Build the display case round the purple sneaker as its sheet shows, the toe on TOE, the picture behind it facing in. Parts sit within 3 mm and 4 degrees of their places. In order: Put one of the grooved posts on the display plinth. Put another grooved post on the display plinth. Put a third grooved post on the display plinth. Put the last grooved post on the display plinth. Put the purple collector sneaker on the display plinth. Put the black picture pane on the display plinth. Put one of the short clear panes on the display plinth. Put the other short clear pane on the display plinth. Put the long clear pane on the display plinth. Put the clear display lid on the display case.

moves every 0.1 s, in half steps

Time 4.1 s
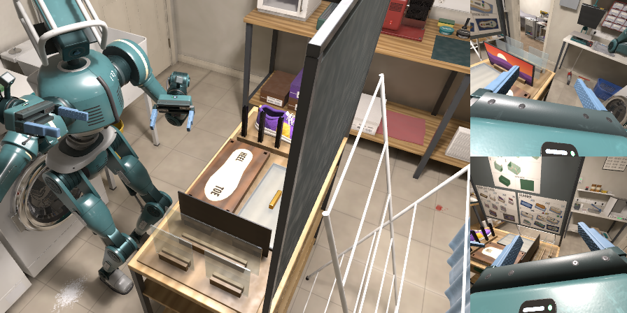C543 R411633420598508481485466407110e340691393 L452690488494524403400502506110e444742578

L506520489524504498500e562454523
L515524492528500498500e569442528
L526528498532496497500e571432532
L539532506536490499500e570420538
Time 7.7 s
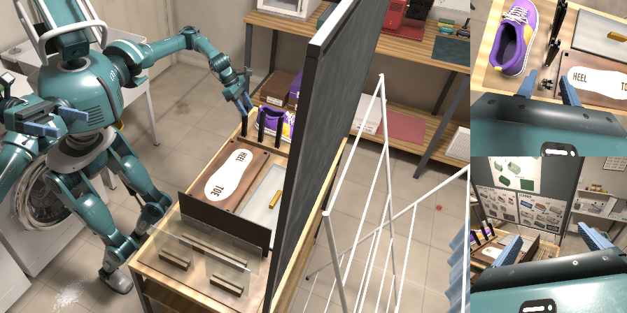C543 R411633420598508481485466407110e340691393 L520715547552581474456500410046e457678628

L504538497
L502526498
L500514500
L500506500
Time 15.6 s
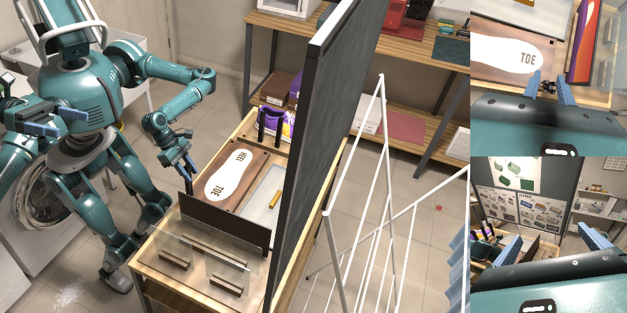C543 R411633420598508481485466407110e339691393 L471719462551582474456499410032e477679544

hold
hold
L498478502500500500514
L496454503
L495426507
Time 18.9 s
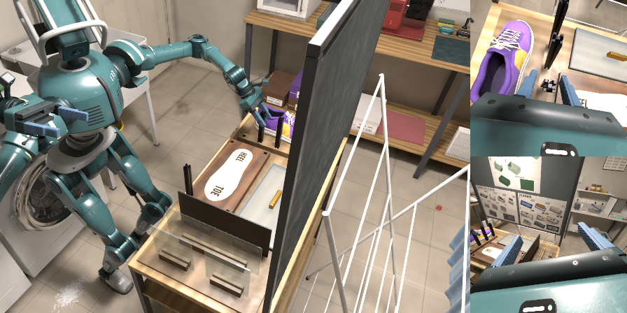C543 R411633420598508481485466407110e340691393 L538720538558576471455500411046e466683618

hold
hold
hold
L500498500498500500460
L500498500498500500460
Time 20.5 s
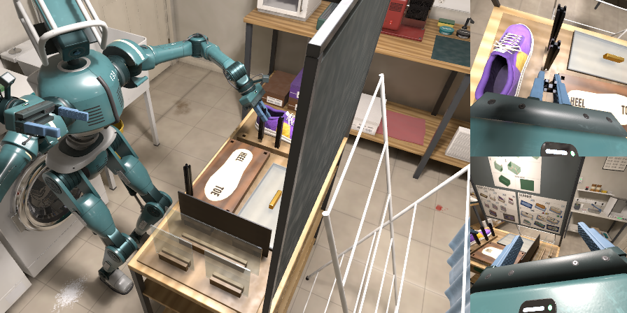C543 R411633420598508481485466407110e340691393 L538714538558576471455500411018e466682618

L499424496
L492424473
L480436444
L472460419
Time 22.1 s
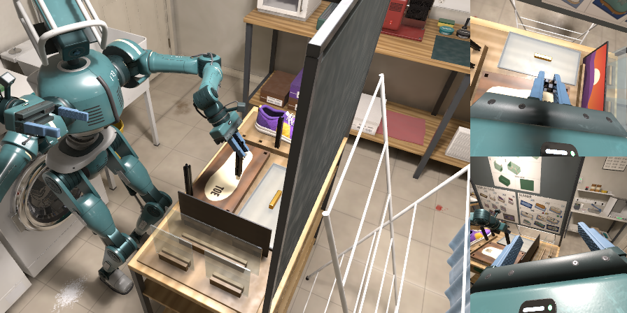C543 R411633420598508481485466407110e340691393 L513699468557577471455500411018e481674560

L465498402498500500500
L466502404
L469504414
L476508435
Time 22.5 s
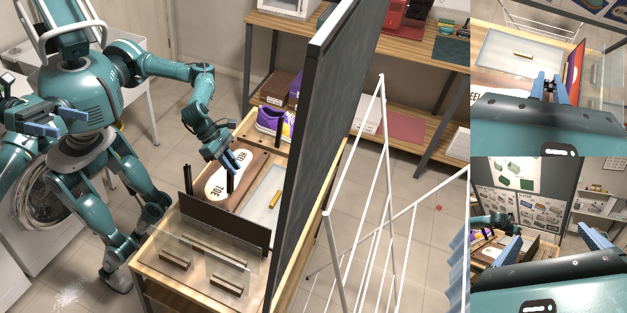C543 R411633420598508481485466407110e340691393 L506700449557577471456499410018e476672541

L484512458
L493512481
L497510494
L500506500
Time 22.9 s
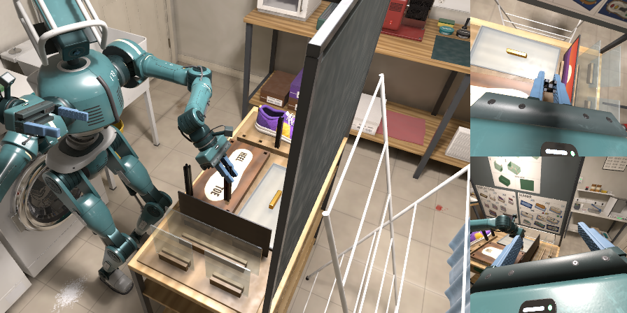C543 R411633420598508481485466407110e340691393 L505702445557577470455499410018e474673536

L500506500
L500504502
L500504502
L500504500
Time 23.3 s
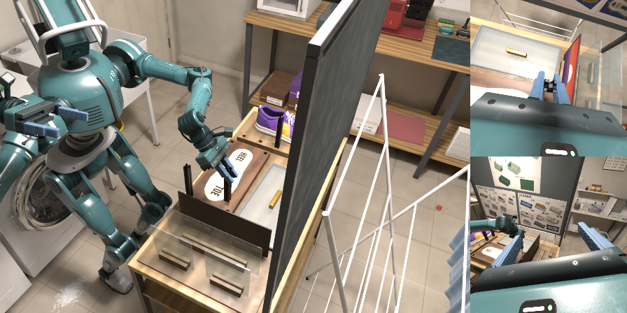C543 R411633420598508481485466407110e340691393 L505703445557577470455499411018e474674536

L500504500
hold
L500502500
hold
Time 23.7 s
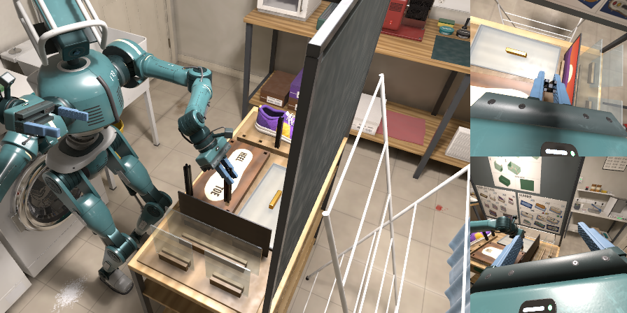C543 R411633420598508481485466407110e340691393 L505704445557577470455499410018e474674536

hold
hold
L498504500
L498508500
L500512502
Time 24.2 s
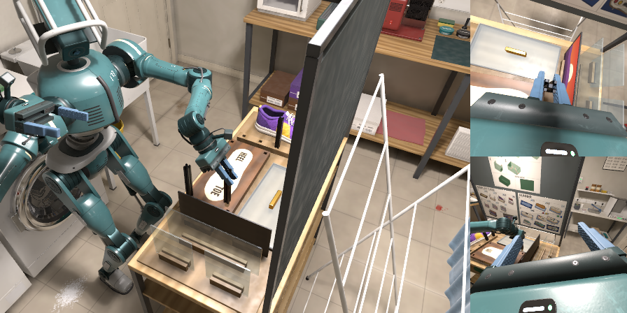C543 R411633420598508481485466407110e340691393 L505705445557576470455499411018e474675536

L500512502
L500512502
L500510500
L500510500
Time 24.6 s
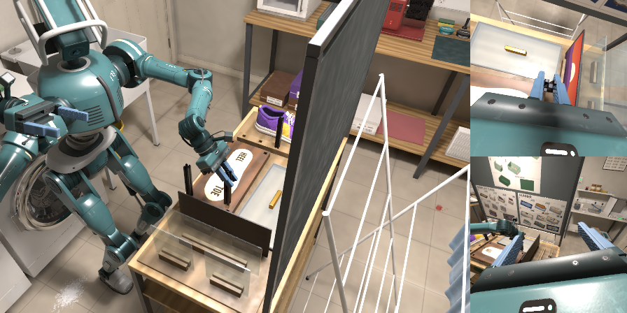C543 R411633420598508481485466407110e340691393 L505707446557577470455499411018e474676536

L500510500
L500512500
L500512500
L500512500
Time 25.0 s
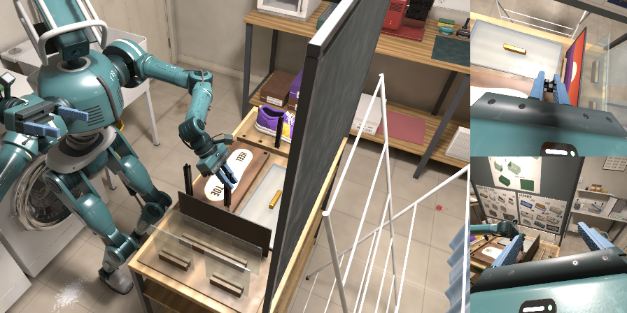C543 R411633420598508481485466407110e340691393 L505710445557577470455499411018e474677536

L500510500
L500510500
L500512500
L500512500
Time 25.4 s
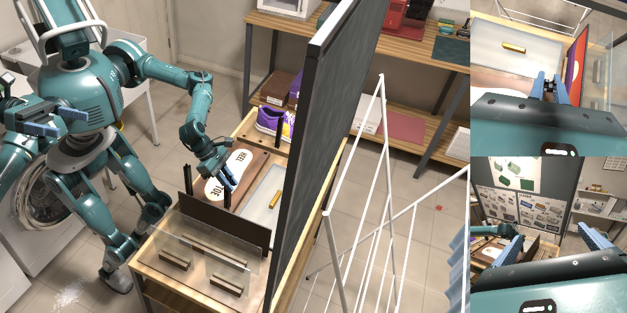C543 R411633420598508481485466407110e340691393 L505713445557577470455499410018e474679537

L498512500
L500512500
L500512500
L500510500
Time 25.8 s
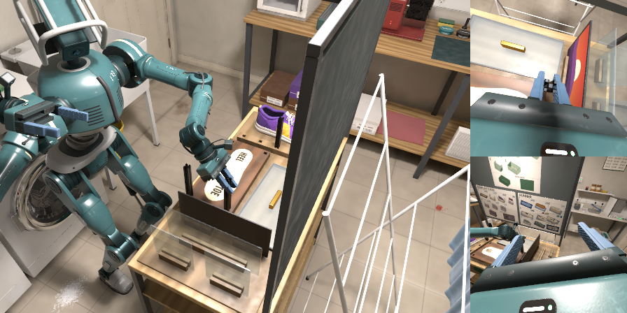C543 R411633420598508481485466407110e340691393 L505715445557577470455499410018e474680537

L500512500
L500512500
L500510500
L500510500
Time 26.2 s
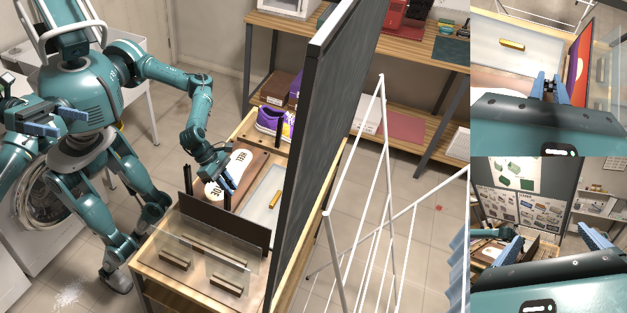C543 R411633420598508481485466407110e340691393 L505717445557577470455499410018e474681537

hold
L500504500
hold
hold
L500502500500500500514
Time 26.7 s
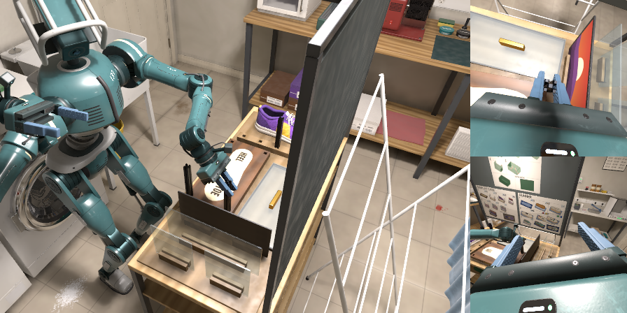C543 R411632420598508481485466407110e340691393 L505718445557576470455499410018e474681537

hold
hold
hold
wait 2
L498480502500500500514
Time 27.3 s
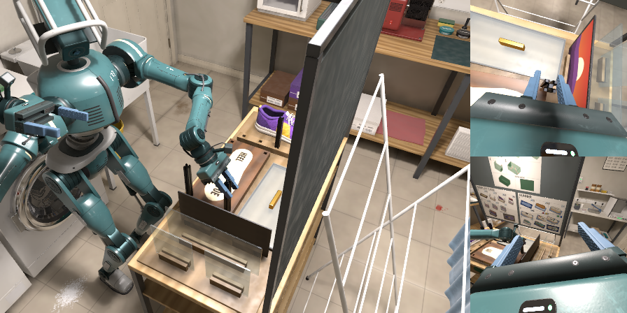C543 R411633420598508481485466407110e340691393 L505718445557576470455499410032e474682537

L496454503
L495424505
L496410513
L509412535
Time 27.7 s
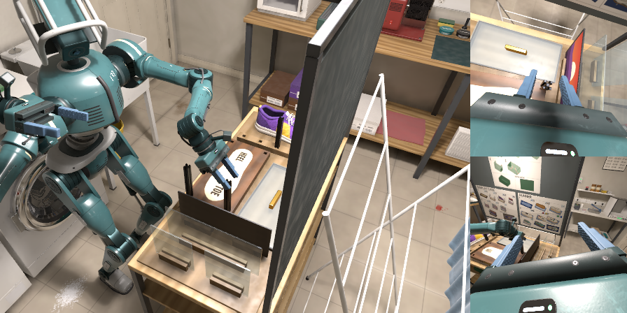C543 R411633420598508481485466407110e340691393 L504705447557576470455499411046e475675537

L525428559502500502500
L540456579503500504500
L548482590503500504500
L552496595503500504500
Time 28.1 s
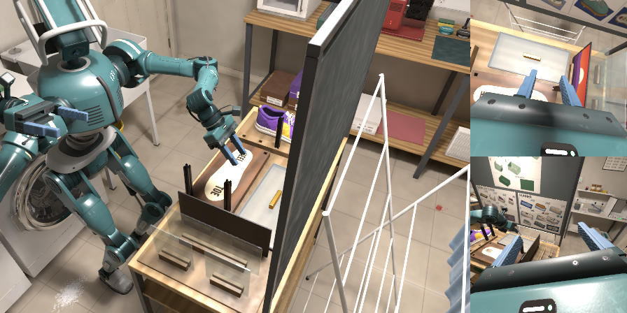C543 R411633420598508481485466407110e340691393 L511694462556578471455499411046e479671551

L552500595503500504500
L552500595503500504500
L552502595503500504500
L552502595503500504500e502502581
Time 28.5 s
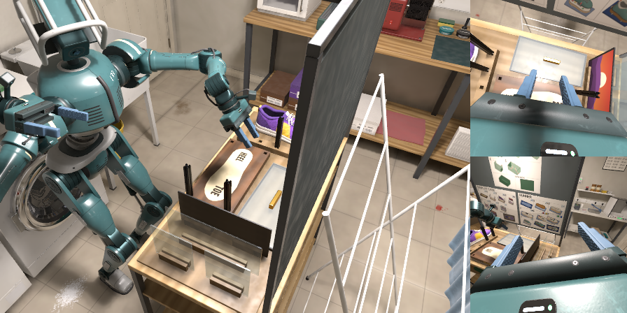C543 R411633420598508481485466407110e340691393 L522694482554579472455499411046e482672569

L552502595501500504500e498500579
L552500595503500504500
L552500595503500504500
L552500595
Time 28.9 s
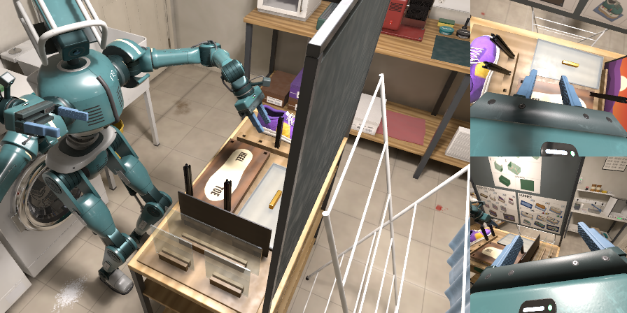C543 R411632420598508481485466407110e340691393 L533694502552581473455499411046e481673585

L552502595503498504500
L552502595
L552506591503500504500
L548522582503500504500
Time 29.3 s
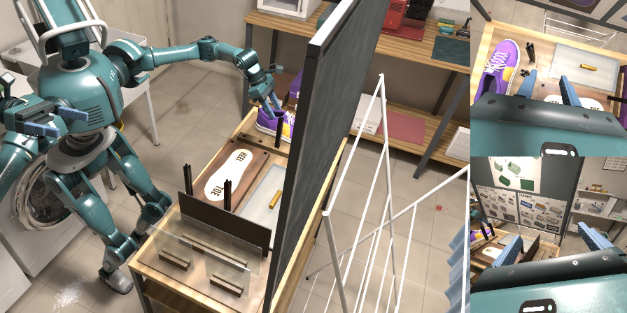C543 R411633420598508481485466407110e340691393 L544695522550582474455500411046e478674596

L544540564
L534558539
L525568519
L519574503
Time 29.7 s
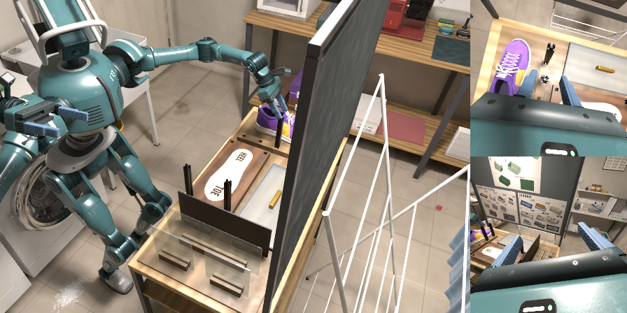C543 R411633420598508481485466407110e340691393 L551706531549583475455500411046e476678600

L516572496500500500500
L511562494
L507546495
L504526497
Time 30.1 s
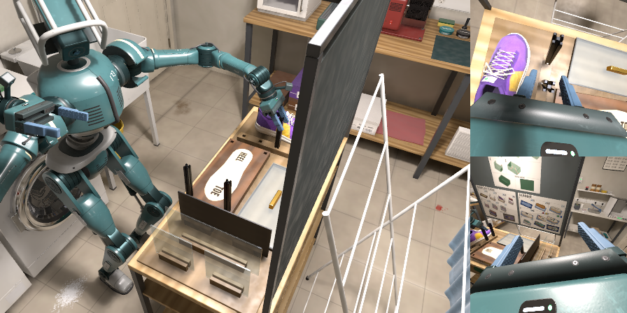C543 R411633420598508481485466407110e340691393 L554719530549583475455500411046e476683599

L500510500
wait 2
L500500500
hold
L500500500500500500460
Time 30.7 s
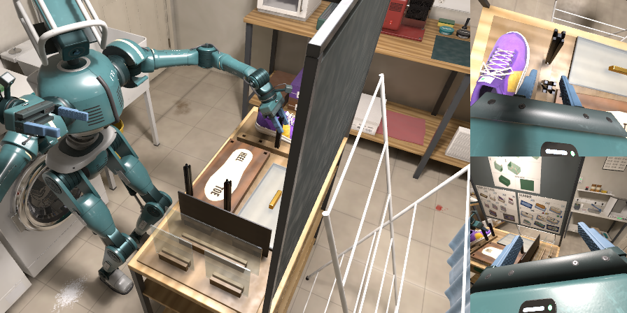C543 R411633420598508481485466407110e340691393 L554720530549583475455500411046e476684599

L500500500500500500460
L500500500500500500460
L500500500500500500467
hold
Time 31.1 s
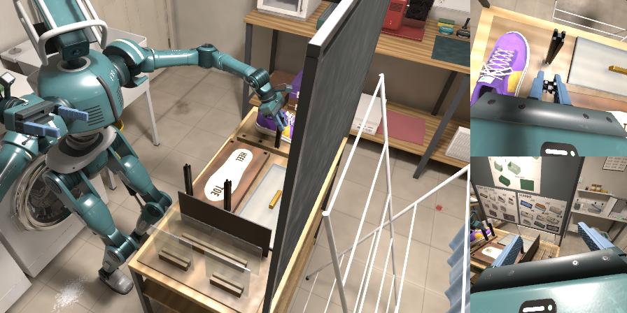C543 R411633420598508481485466407110e340691393 L554720530549583475455500411018e476684599

hold
hold
hold
L500480500
L500456500
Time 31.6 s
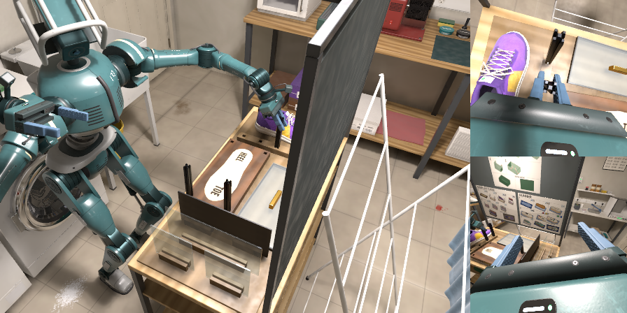C543 R411633420598508481485466407110e340691393 L554720530549583475455500411018e476683599

L500428498
L494418499
L466424503
L434440508e487474538
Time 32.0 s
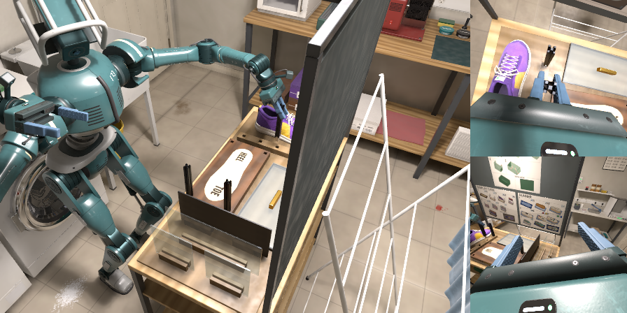C543 R411633420598508481485466407110e340691393 L551704530549583475455500411018e476678599

L409464513e476482554
L395486514
L389500512
L389502512
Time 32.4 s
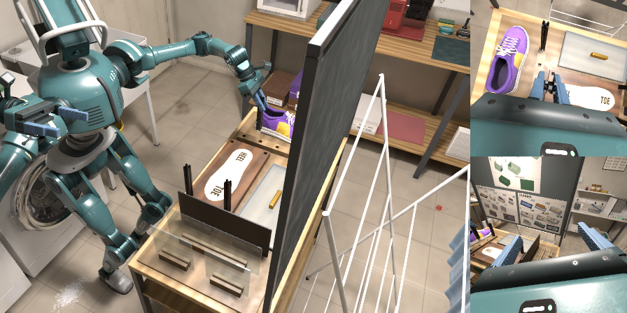C543 R411632420598508481485466407110e339691393 L533699533550583475455500411018e471676611

L393504514
L403506512498500502500
L425512509
L450516505
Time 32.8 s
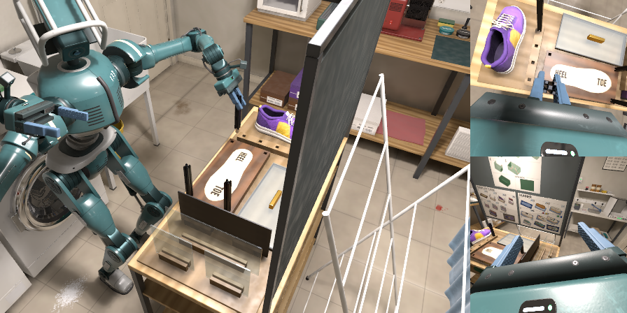C543 R411632420598508481485466407110e339691393 L511700535550583474455499411018e465676619

L474514502
L492510499
L498508500
L500508500
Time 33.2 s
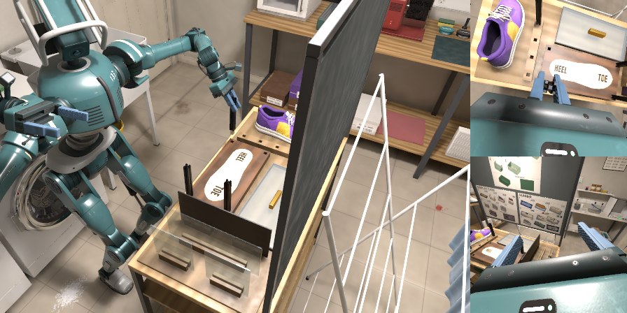C543 R411633420598508481485466407110e339691393 L508703536549583474455499411018e464677620

L500506500
L500504500
L500504500
L500504500
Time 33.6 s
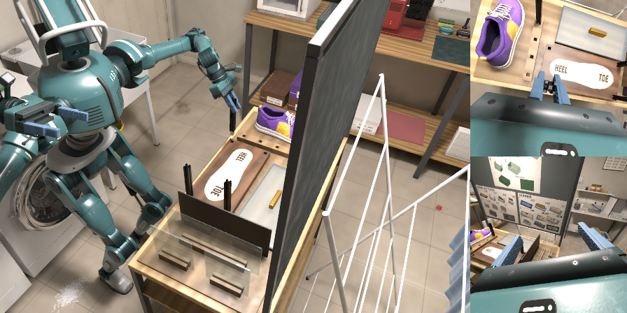C543 R411633420598508481485466407110e339691393 L508704536549583474455499411018e464677621

hold
hold
hold
L500502500
L500508500
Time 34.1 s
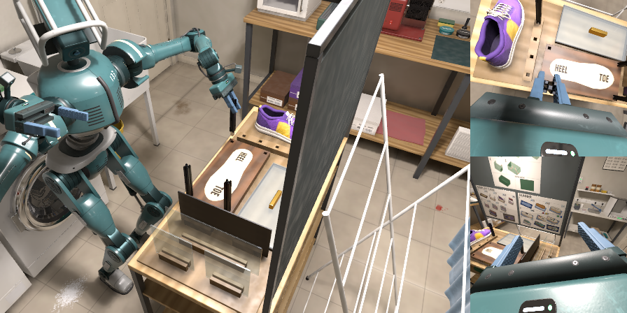C543 R411633420598508481485466407110e339691393 L508705536549583474455499411018e464677621

L498512500
L498512500
L500510500
L500510500
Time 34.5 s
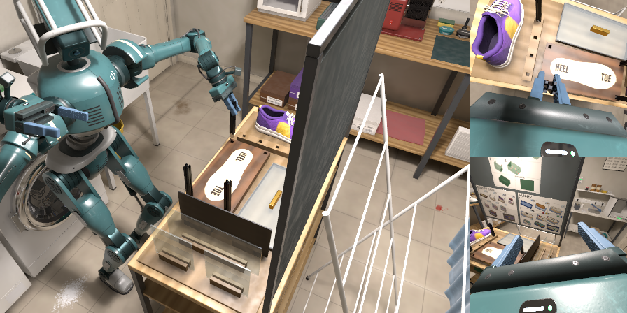C543 R411633420598508481485466407110e339691393 L508707536549583474455499411018e463678621

L500510502
L500512502
L500512500
L500512500
